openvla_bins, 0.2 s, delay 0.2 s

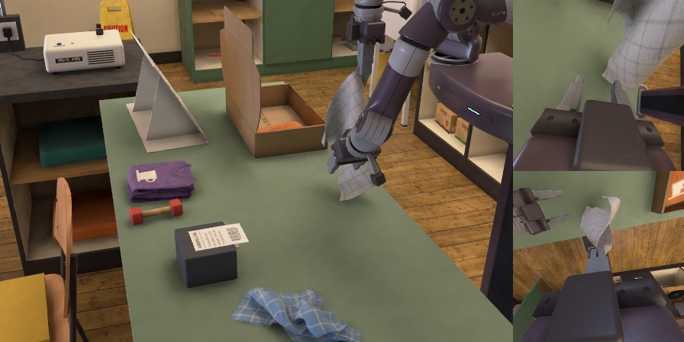R 259 -245 1491, 2 88 47, -26 -45 85, 2. L 208 -15 1480, -16 35 93, 96 -15 22, 52. Base. Camera 815, -1 -89 -47

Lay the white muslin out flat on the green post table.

128 128 128 128 128 128 10 124 116 140 137 127 131 122 128 128 128
